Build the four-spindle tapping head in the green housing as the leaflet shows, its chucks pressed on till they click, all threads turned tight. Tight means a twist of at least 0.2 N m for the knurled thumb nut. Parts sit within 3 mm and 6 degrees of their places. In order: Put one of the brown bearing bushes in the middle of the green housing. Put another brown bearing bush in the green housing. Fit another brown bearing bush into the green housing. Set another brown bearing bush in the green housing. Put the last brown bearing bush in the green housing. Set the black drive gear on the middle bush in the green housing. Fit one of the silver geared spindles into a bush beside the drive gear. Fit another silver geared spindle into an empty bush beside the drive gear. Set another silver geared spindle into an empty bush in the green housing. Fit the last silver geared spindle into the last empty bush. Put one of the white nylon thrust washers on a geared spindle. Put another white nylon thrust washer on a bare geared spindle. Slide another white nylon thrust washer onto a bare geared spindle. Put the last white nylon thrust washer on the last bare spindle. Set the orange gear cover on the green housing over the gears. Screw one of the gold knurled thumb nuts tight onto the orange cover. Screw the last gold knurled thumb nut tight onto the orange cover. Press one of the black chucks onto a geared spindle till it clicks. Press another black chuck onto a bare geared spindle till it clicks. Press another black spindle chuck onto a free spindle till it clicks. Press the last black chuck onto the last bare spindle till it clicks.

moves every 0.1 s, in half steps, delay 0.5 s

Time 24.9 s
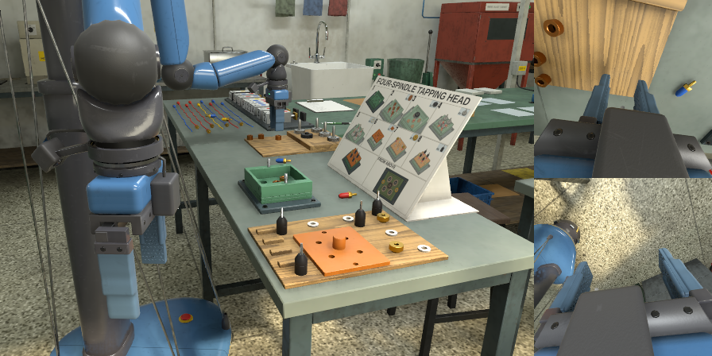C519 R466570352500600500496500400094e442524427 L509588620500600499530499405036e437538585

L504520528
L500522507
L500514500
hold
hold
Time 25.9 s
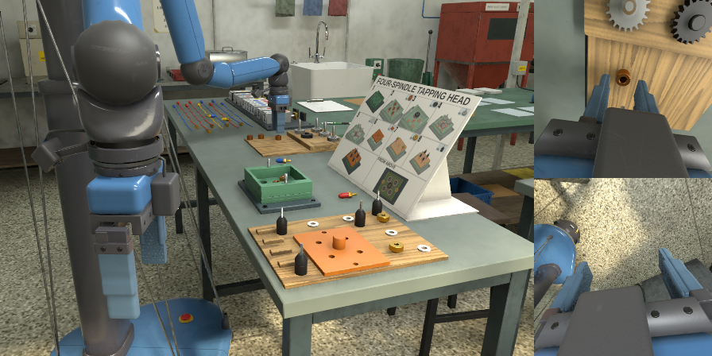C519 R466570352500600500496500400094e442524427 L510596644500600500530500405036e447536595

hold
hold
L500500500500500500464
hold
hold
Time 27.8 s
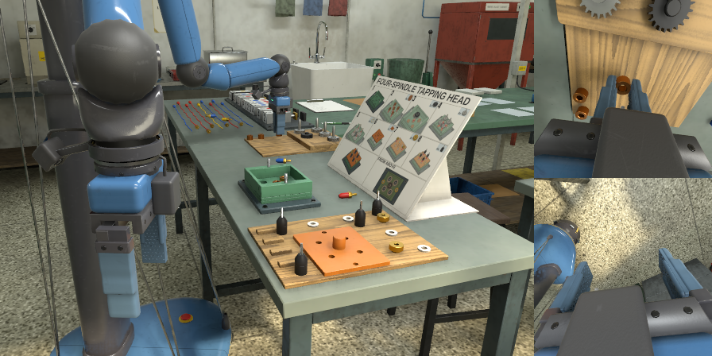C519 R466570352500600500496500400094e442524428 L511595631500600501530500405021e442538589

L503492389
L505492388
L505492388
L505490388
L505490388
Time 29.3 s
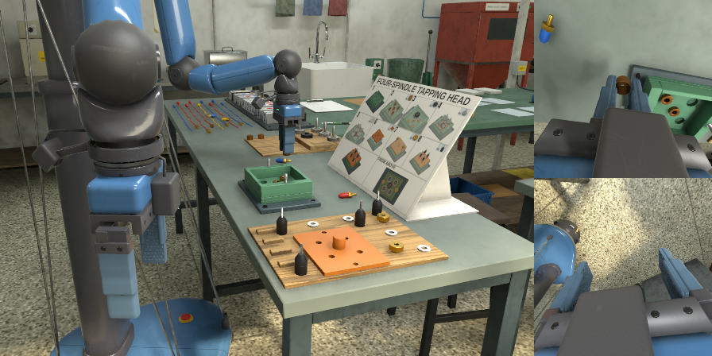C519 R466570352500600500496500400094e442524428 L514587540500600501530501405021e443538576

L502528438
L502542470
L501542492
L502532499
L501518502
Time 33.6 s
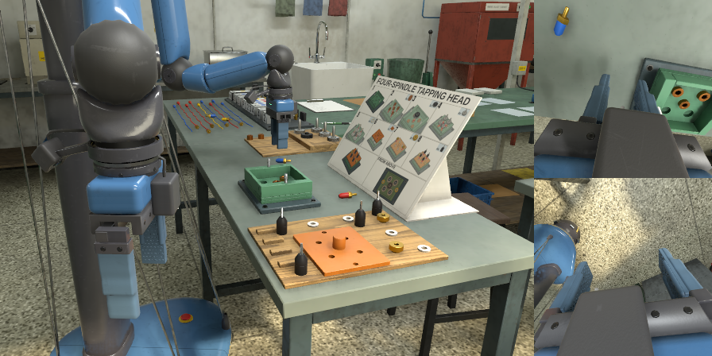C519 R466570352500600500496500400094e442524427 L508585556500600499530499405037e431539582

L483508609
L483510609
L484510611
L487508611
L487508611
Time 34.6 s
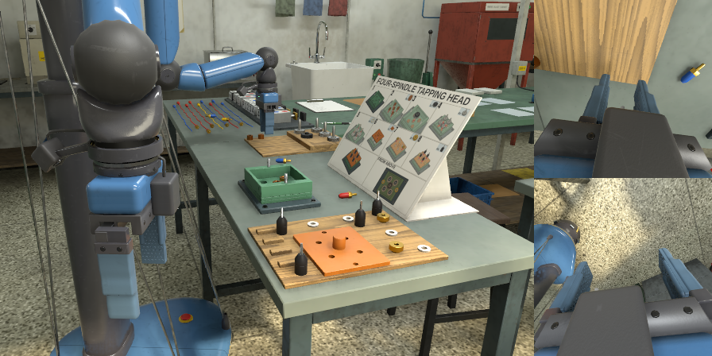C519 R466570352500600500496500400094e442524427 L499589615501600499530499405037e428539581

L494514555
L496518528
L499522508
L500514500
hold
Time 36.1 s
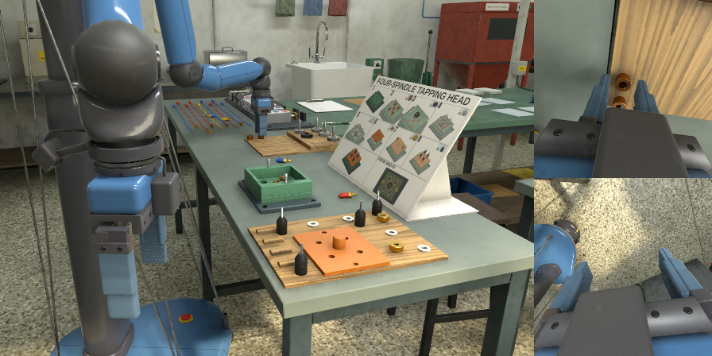C519 R466570352500600500496500400094e442524428 L495601648500600500530500405037e439538591

L500500500
hold
hold
hold
hold
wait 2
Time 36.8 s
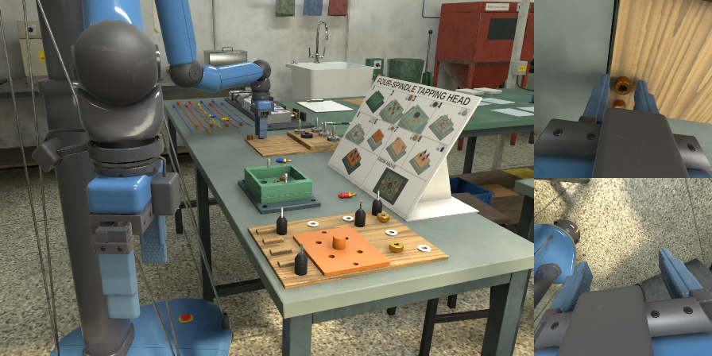C519 R466570352500600500496500400094e442524427 L495602648500600500530500405027e439538591

hold
L503482488
L507466470
L515464438
L523470409
L526476396
L525484392
L527488391
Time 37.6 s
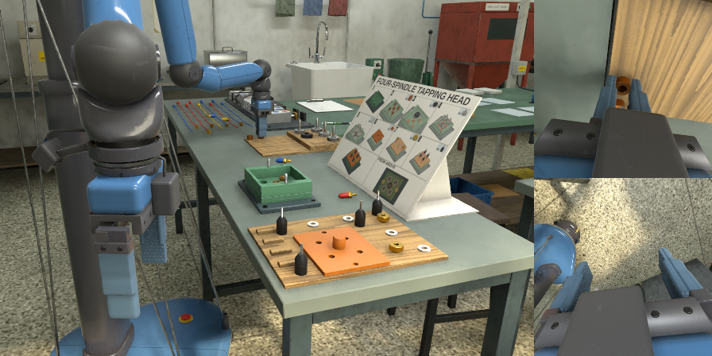C519 R466570352500600500496500400094e442524428 L495599646500600500530500405021e438538589

L528490392
L525490392
L524490390
L524488390
L524488390
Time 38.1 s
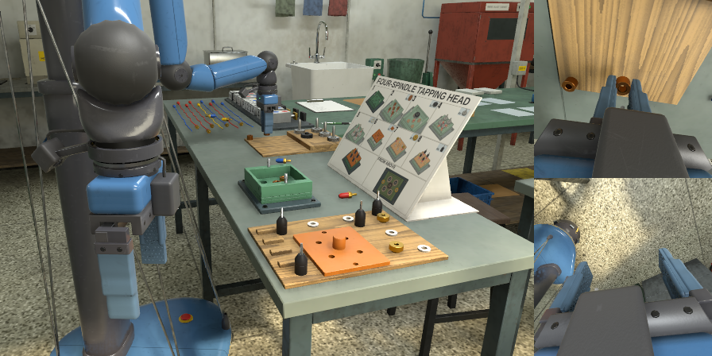C519 R466570352500600500496500400094e442524428 L501592621500600501530501405021e431539582

L524490390
L524490390
L521488390
L519488390
L519488390
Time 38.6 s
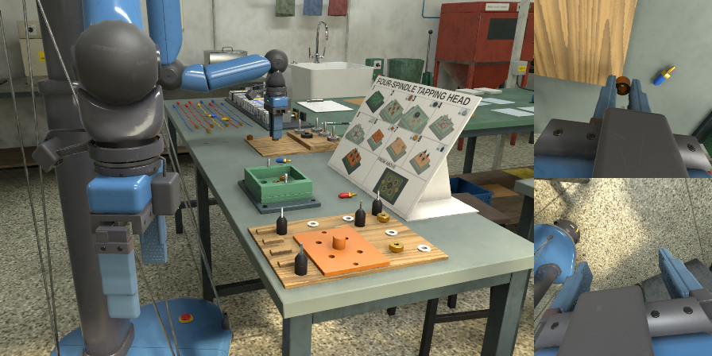C519 R466570352500600500496500400094e442524428 L508589591500600501530501405021e429539582

L516488389
L512486387
L507486388
L499488390
L485488395
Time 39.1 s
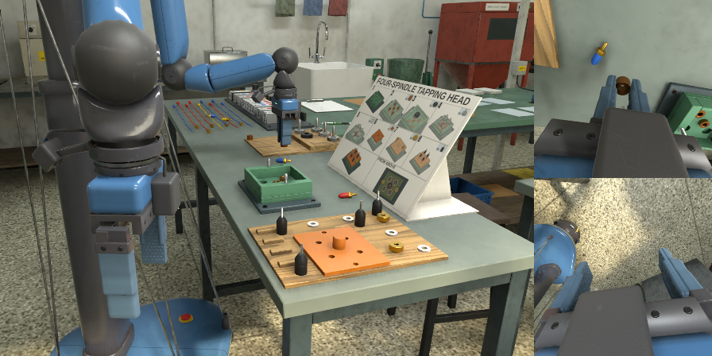C519 R466570352500600500496500400094e442524428 L513587561500600501530501405021e438538581

L463488415
L441492437
L431506452
L429522461
L452546477
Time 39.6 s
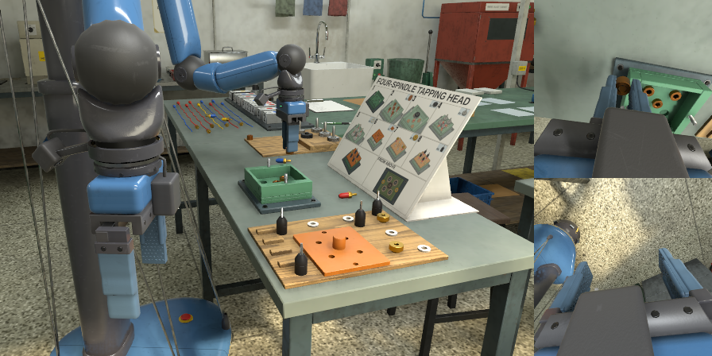C519 R466570352500600500496500400094e442524428 L514583531500600501530501405021e448537572

L481562492
L496556498
L502536499
L500518500
hold
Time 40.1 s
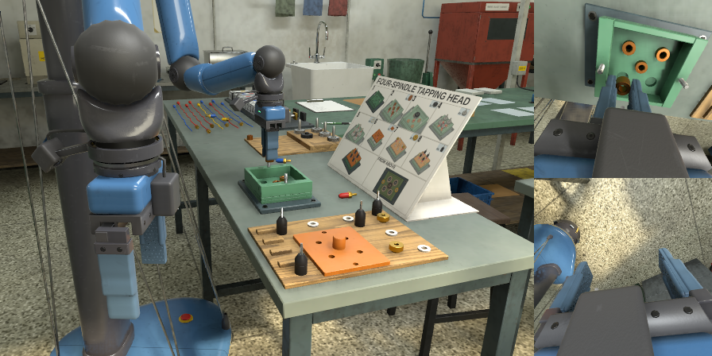C519 R465570352500600500496500400094e442524428 L498585516501600500530500405021e441538572

hold
hold
L500502500
hold
L501502502
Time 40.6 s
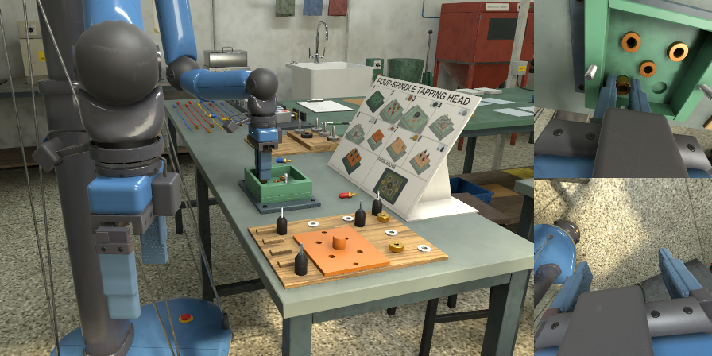C519 R466570352500600500496500400094e442524427 L497596516500600500530500405021e441538573

L503502500
hold
L500500500
hold
hold
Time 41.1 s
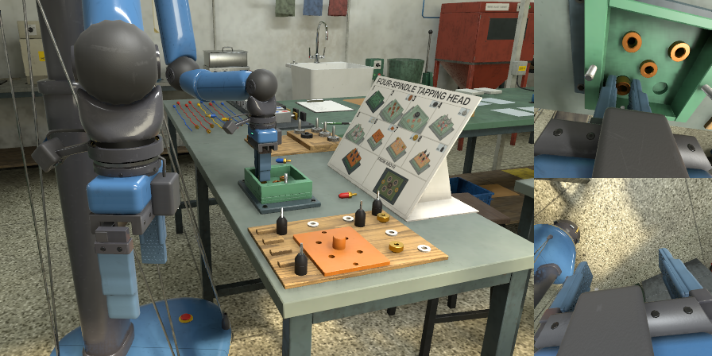C519 R466570352500600500496500400094e442524427 L497597516500600500530500405021e441538573

L500506500
L498510501500500500510
L498508501500500500508
L500502500
hold
hold
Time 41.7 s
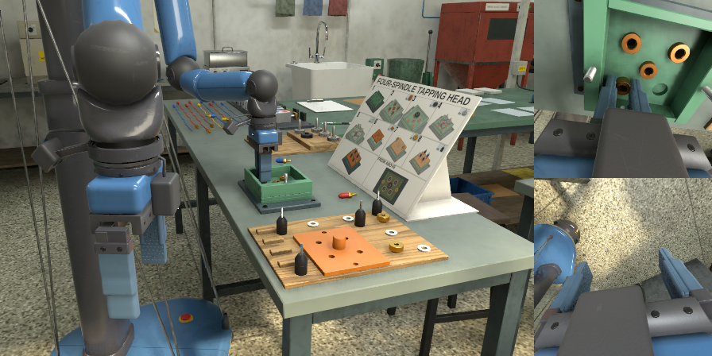C519 R466570352500600500496500400094e442524427 L497597516500600500530500405021e441538573

hold
L500478500
L500454500
L500426503
L500406507
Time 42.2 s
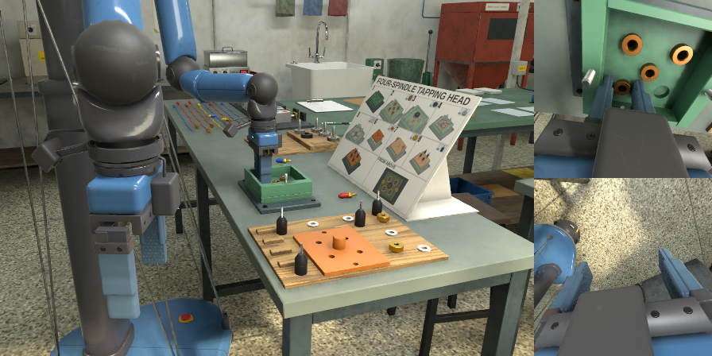C519 R466570352500600500496500400094e442524427 L497599516500600500530500405029e441538573

L507404522499500498500
L513414543499500498508
L522442569499500496500
L530472591498500494500
L531498602500500500500
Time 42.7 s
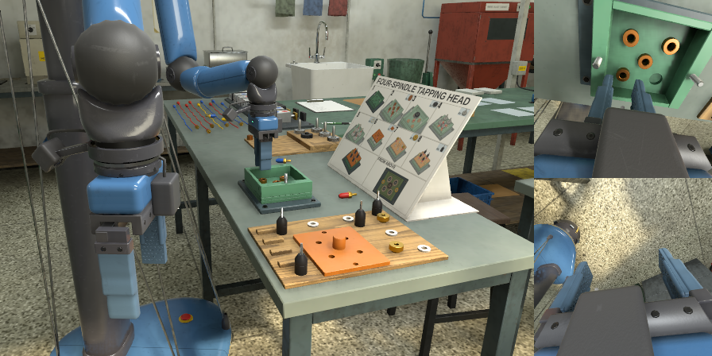C519 R466570352500600500496500400094e442524427 L497584517501600500530500405029e441538573

L529512604502500503500
L527518603505500504500
L522520604505500504500
L518522605
L515522605
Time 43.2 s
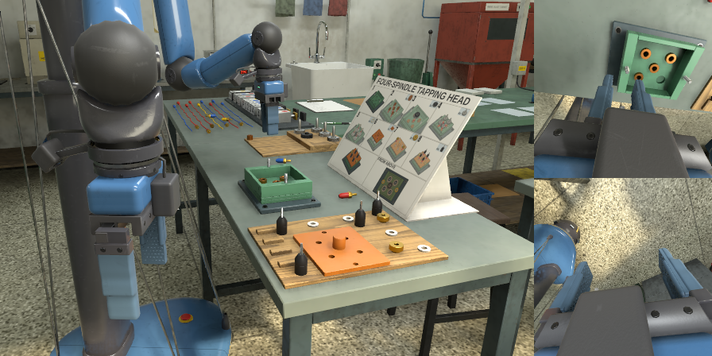C519 R466570352500600500496500400094e442524427 L504571536503600498530497405037e438538578

L509520607
L505520608
L499522607
L493522606
L485522605
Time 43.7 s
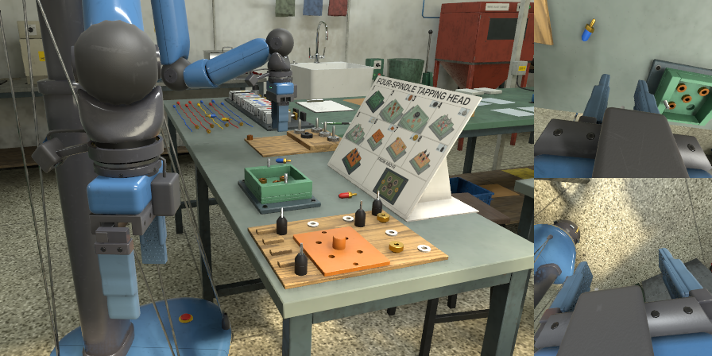C519 R466570352500600500496500400094e442524427 L510576564501600500530500405037e434539582

L479522604501500502500
L471522603
L464520601
L456520597
L451520593
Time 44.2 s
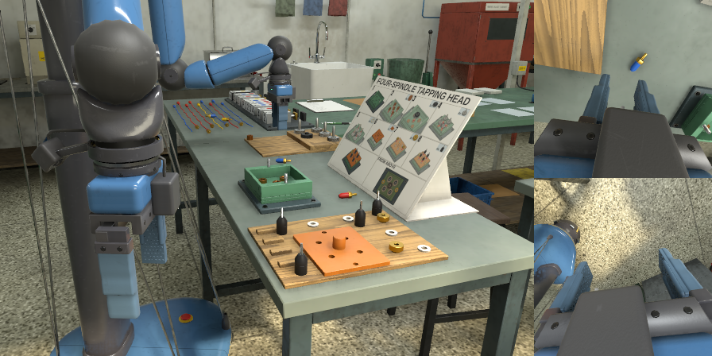C519 R466570352500600500496500400094e442524427 L509581592501600500530499405037e431539582

L448520593
L448520593
L450522592
L453522587
L463520566
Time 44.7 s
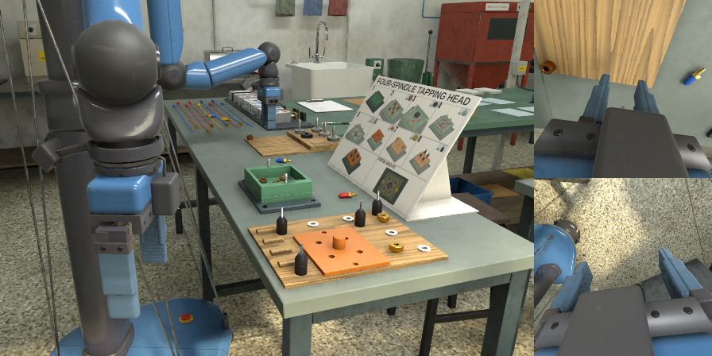C519 R466570352500600500496500400094e442524427 L499587619500600499530499405037e429539581

L476520544
L487522523
L495522506
L500516500
hold
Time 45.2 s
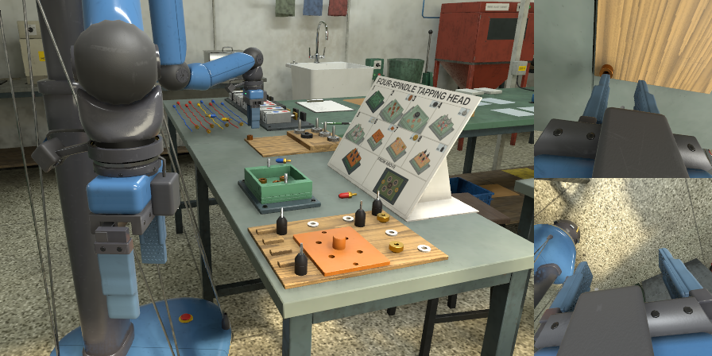C519 R466570352500600500496500400094e442524427 L486592642500600499530499405037e432539583

hold
hold
L498512501
L498522501
L500524500
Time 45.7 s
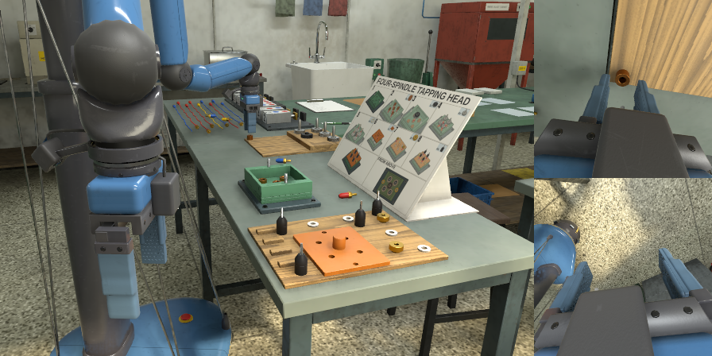C519 R466570352500600500496500400094e442524427 L485596644500600500530500405037e433539584

L500520500
L500510500
hold
L500500500
L500500500500500500464
hold
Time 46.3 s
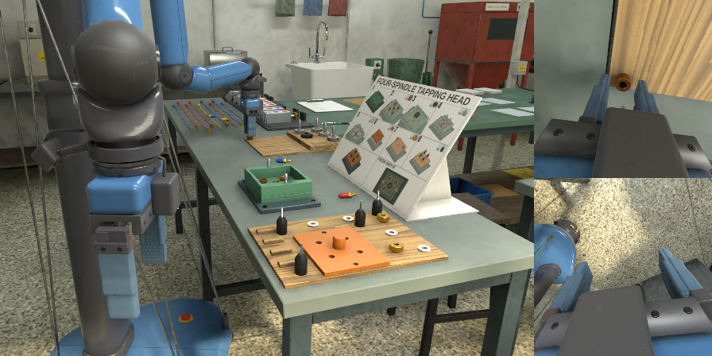C519 R466570352500600500496500400094e442524428 L485601645500600500530500405037e433539584

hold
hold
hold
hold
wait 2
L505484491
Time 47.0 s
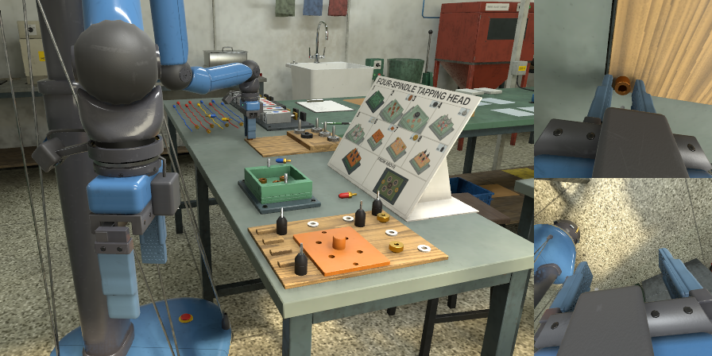C519 R466570352500600500496500400094e442524427 L485602644500600500530500405022e433539584

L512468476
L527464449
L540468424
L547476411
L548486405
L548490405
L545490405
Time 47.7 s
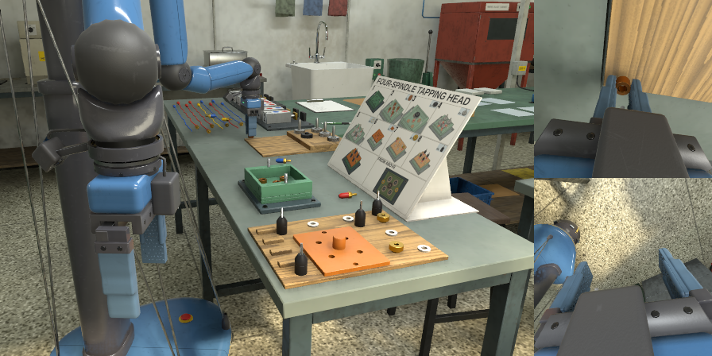C519 R466570352500600500496500400094e442524428 L487597641500600500530500405021e431539582

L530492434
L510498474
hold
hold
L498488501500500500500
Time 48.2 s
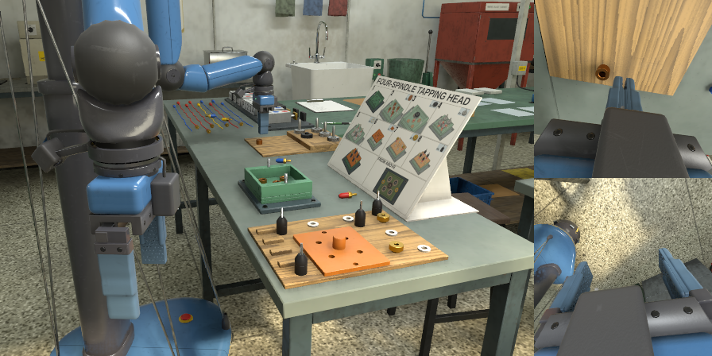C519 R466570352500600500496500400094e442524428 L499592616500600501530501405000e428539581

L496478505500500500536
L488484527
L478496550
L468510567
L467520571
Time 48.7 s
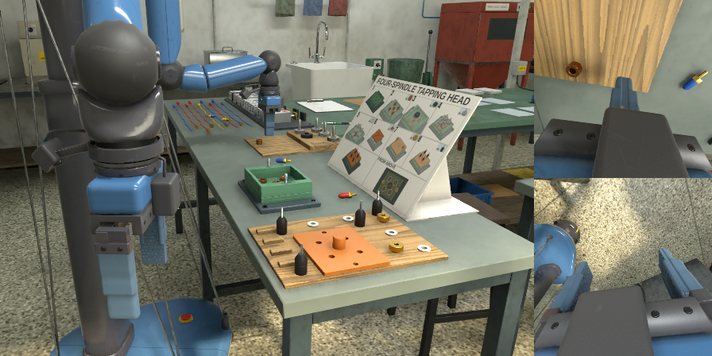C519 R466570352500600500496500400094e442524428 L502591610500600500530500405000e428539581

L474524555
L484522535
L492522516
L498522504
L500514500
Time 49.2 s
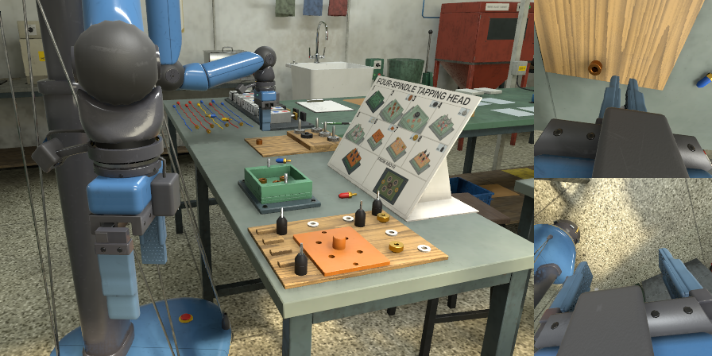C519 R466570352500600500496500400094e442524427 L496590622500600500530500405027e428539581

hold
hold
L498510501
L498522501
L500524500
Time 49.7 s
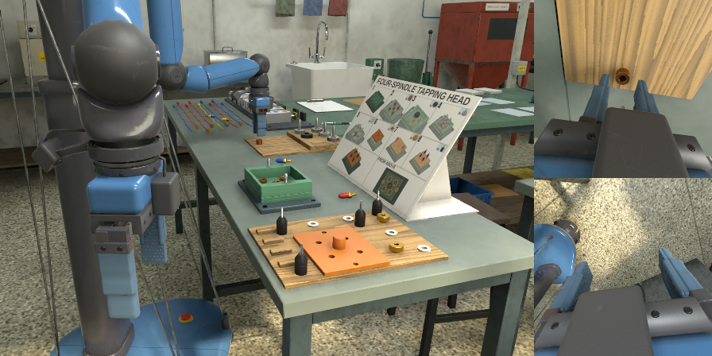C519 R466570352500600500496500400094e442524427 L493596628500600500530500405036e429539581

L500520500
hold
hold
hold
L500500500500500500464
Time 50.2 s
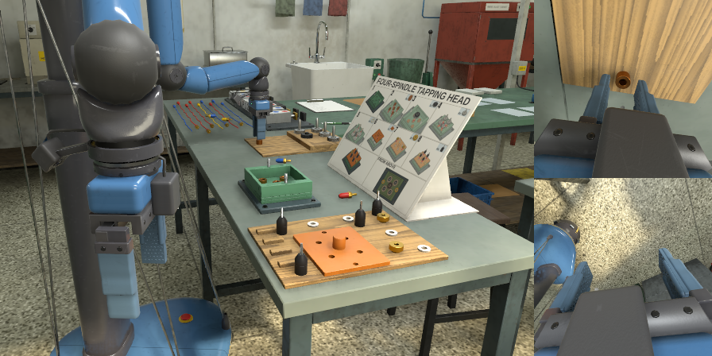C519 R466570352500600500496500400094e442524427 L493600629500600500530500405036e429539581

hold
hold
hold
hold
hold
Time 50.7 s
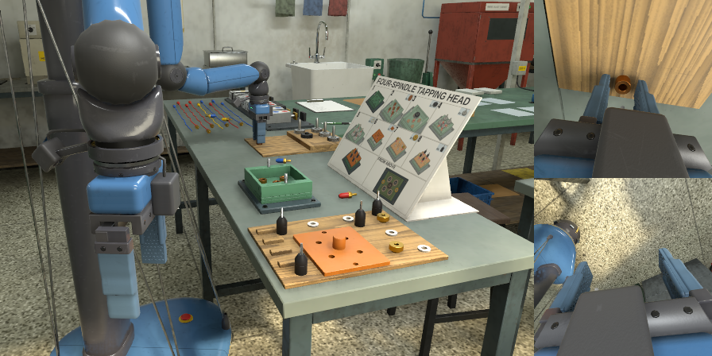C519 R466570352500600500496500400094e442524428 L493602628500600500530500405036e429539581

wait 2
L502478493
L507458482
L518452451
L527456421
L534470403
L536484396497500500500
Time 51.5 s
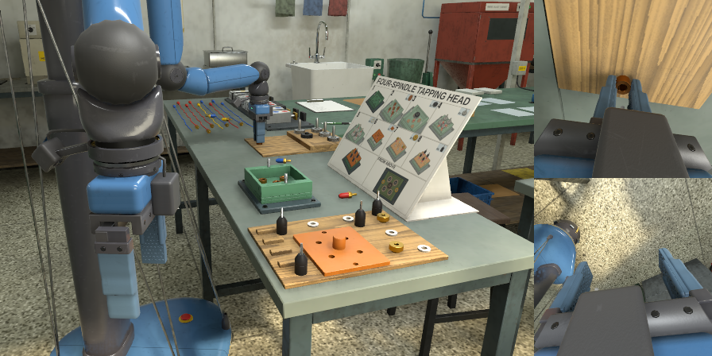C519 R466570352500600500496500400094e442524427 L493601628500600500530500405021e429539581

L538492395
L537494394
L537494394
L534494393
L533494392
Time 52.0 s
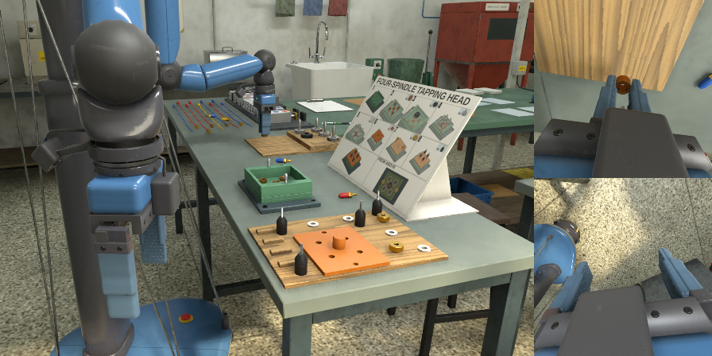C519 R466570352500600500496500400094e442524428 L500591610500600501530501405021e426538581

L531494390
L529494390
L527494391
L524494390
L520492389
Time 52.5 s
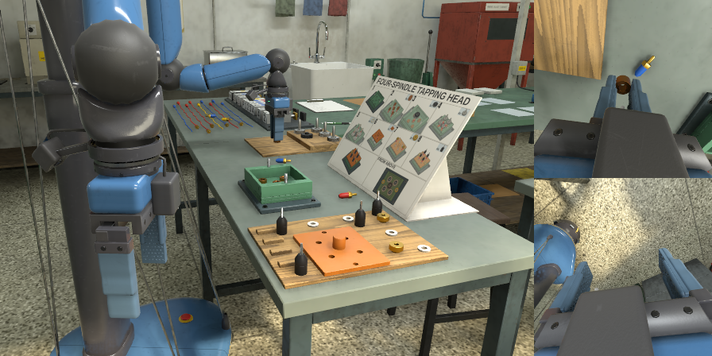C519 R466570352500600500496500400094e442524428 L509589581500600501530501405021e431539583

L515492388
L507492388
L495492388
L481494391
L462494398
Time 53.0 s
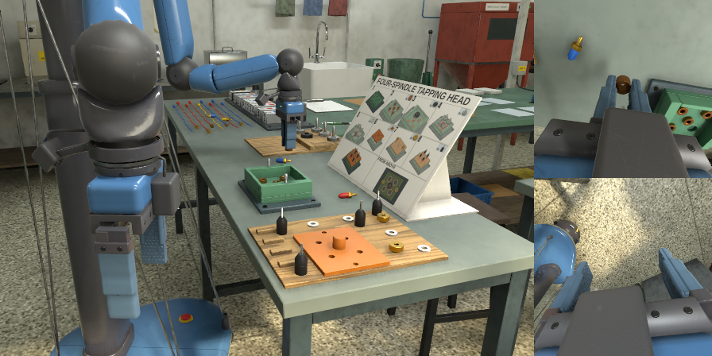C519 R466570352500600500496500400094e442524428 L516587552500600500530500405021e443538578

L445496406
L437504415
L443514426
L462530451
L482544476
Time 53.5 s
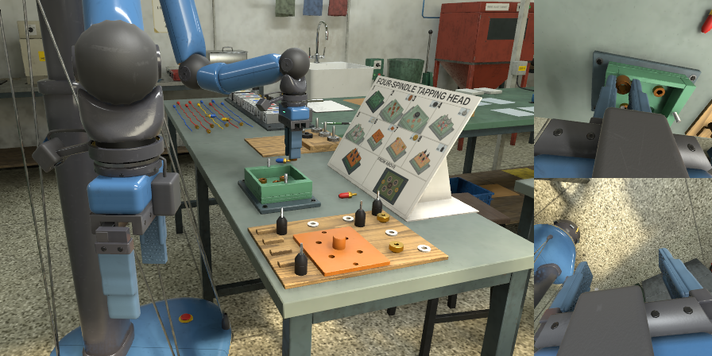C519 R466570352500600500496500400094e442524428 L515585522500600500530500405021e451535568

L495544494
L500534500
L500518500
hold
hold
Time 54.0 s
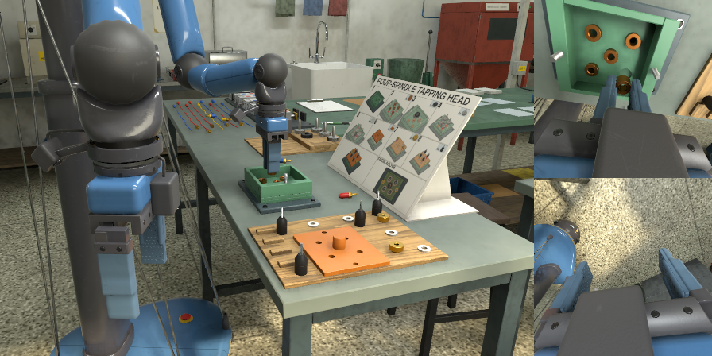C519 R465570352500600500496500400094e442524428 L501590503500600500530500405021e449535563

hold
L501502502
L501504502
L501504502
hold
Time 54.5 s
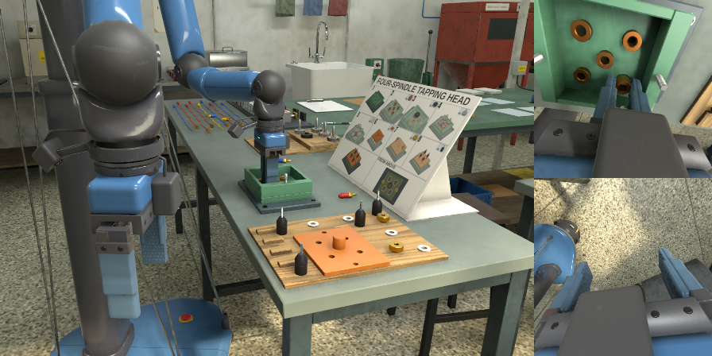C519 R466570352500600500496500400094e442524428 L501596502500600500530500405021e449535563

L497502500
hold
L497502500
L500502500
hold
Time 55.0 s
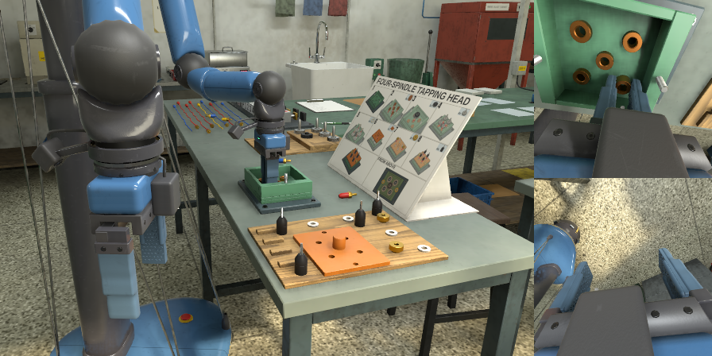C519 R466570352500600500496500400094e442524427 L501597503500600500530500405021e449535563

hold
hold
L500504500
L500510500500500500510
L500508500500500500507
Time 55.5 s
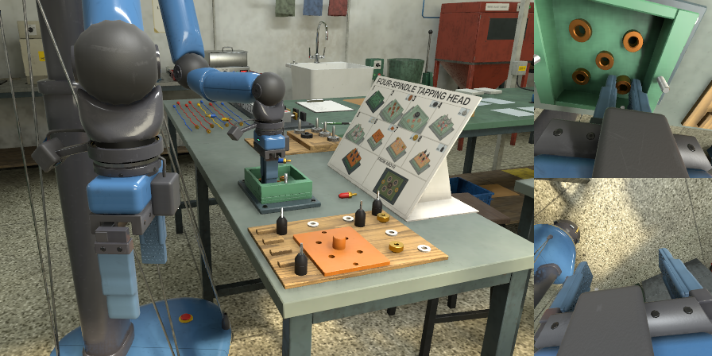C519 R466570352500600500496500400094e442524427 L501597502500600500530500405021e449535563

hold
hold
hold
hold
hold
hold
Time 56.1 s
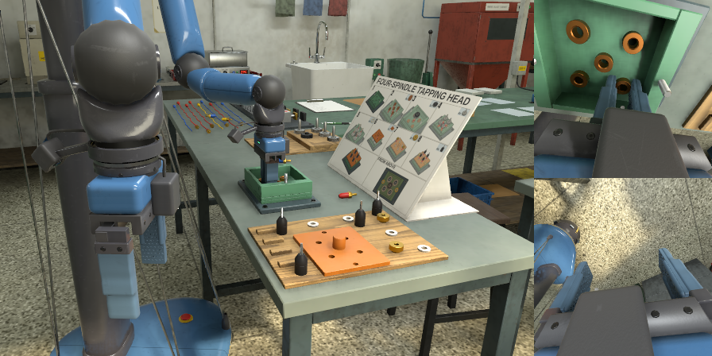C519 R466570352500600500496500400094e442524428 L501599502500600500530500405022e449535563

L501482502
L503464508
L514460532
L525464559
L537474580
L541486592
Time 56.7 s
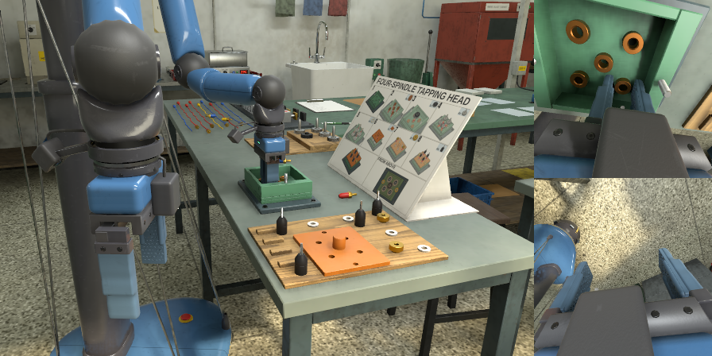C519 R466570352500600500496500400094e442524427 L501597502500600500530500405028e449535563

L542494597
L543498598
L542500597
L540500598
L538498599
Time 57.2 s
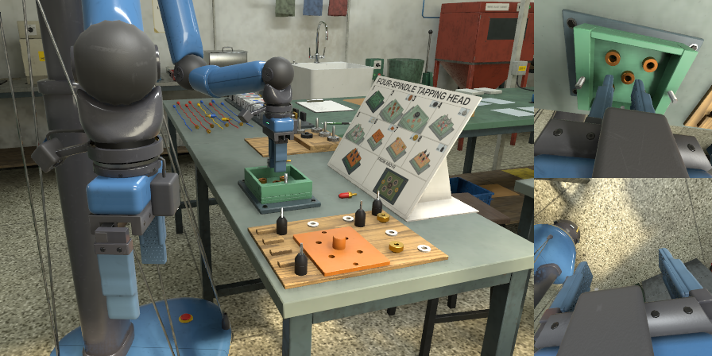C519 R466570352500600500496500400094e442524427 L509589519500600499530499405028e447536570

L537498600
L532498601
L531498602
L530498601
L528498602
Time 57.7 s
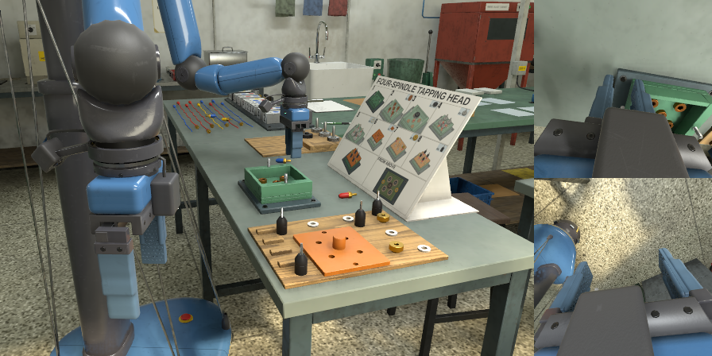C519 R466570352500600500496500400094e442524427 L519589543500600499530499405028e446537575

L525498604
L521498603
L518498605
L515498605
L511498605
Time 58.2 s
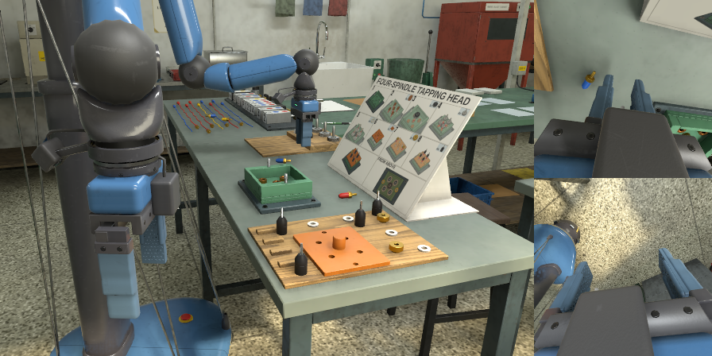C519 R466570352500600500496500400094e442524427 L528588574500600499530499405028e449537581

L509498604
L508498605
L508498605
L508500602
L508502595
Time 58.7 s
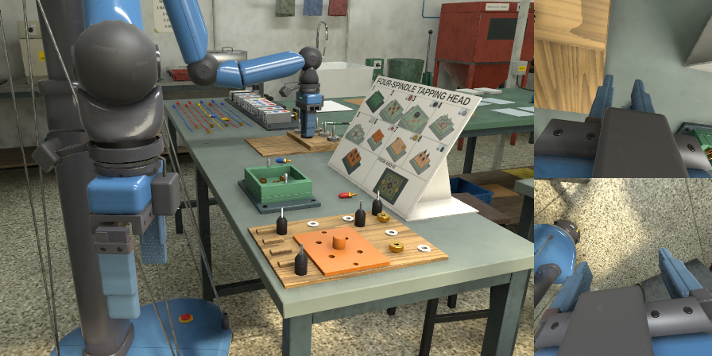C519 R466570352500600500496500400094e442524427 L533588602500600499530499405028e455536587

L505504572
L503508546
L500514523
L499520506
L500514500
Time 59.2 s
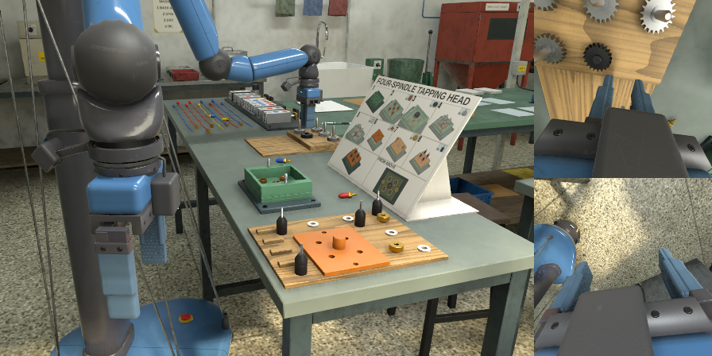C519 R466570352500600500496500400094e442524427 L535588630500600499530499405028e463532597

hold
L500500500
hold
hold
hold
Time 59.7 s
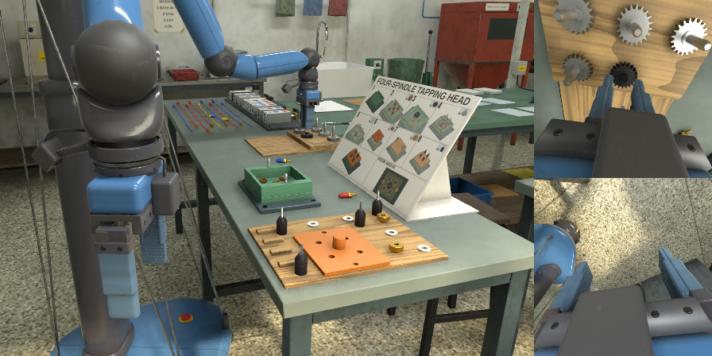C519 R466570352500600500496500400094e442524427 L535592637500600500530500405028e465531600

L499510498
L500520500
L500522500
L500518500
L500510500
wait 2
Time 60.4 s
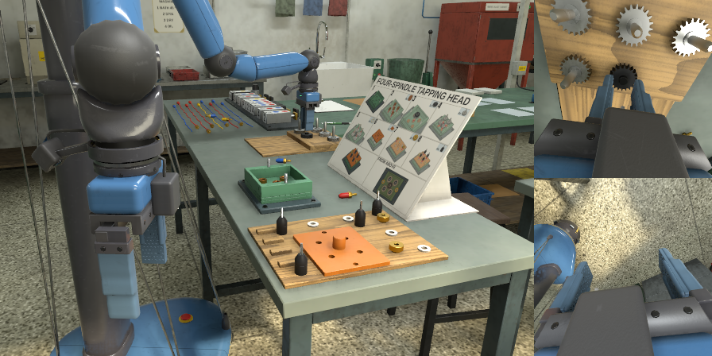C519 R466570352500600500496500400094e442524428 L535594636500600500530500405028e465531600

L500500500500500500472
hold
hold
hold
hold
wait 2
